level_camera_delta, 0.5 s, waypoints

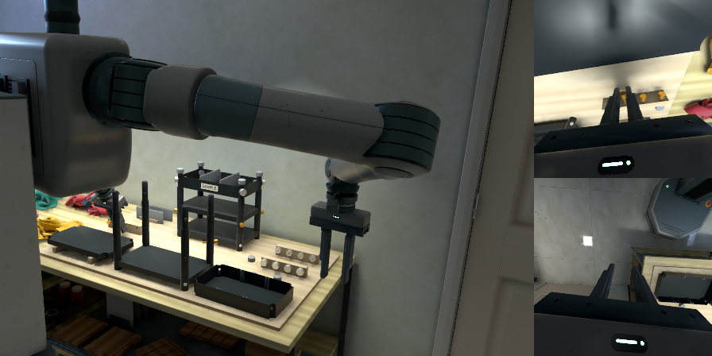R 184 494 994, 0 100 0, -86 0 51, 40. L -538 689 1704, 17 91 37, -90 -1 43, 14. Base. Camera 1511, 1 26 97, 100 -5 0

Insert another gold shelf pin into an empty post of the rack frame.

R500500500500500500500 L569344440498487505486 B500500500
